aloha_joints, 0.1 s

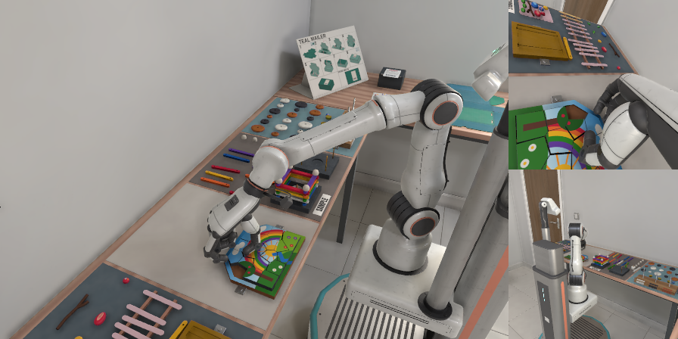R joints -36 -1 113 7 42 -32, 456 371 18, -10 3 -99, 68 73 -4, 23, tips 24 35 155, 24 97 157, 9 62 103, -14 57 90, -31 56 81. Torso joints 255. Camera 87 960 787, 38 -73 -57, -89 -46 -1
[-0.626, -0.025, 1.974, 0.126, 0.735, -0.553, 0.17, 0.024, 0.035, 0.155, 0.024, 0.097, 0.157, 0.009, 0.062, 0.103, -0.014, 0.057, 0.090, -0.031, 0.056, 0.081, 0.255]

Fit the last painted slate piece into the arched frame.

[-0.624, -0.033, 1.962, 0.113, 0.758, -0.552, 0.16, 0.024, 0.037, 0.155, 0.024, 0.096, 0.157, 0.009, 0.062, 0.106, -0.014, 0.057, 0.094, -0.030, 0.056, 0.085, 0.255]
